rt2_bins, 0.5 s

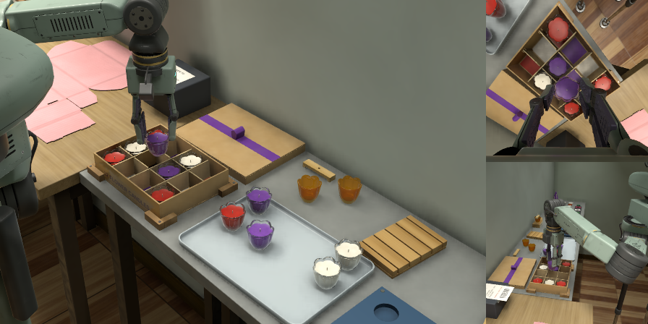R 599 -33 113, 0 -1 -100, -46 89 -1, 45. Base. Camera -364 -751 877, 72 39 -58, 48 -88 0

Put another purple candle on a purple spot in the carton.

0 130 137 92 129 130 126 163 128 128 128
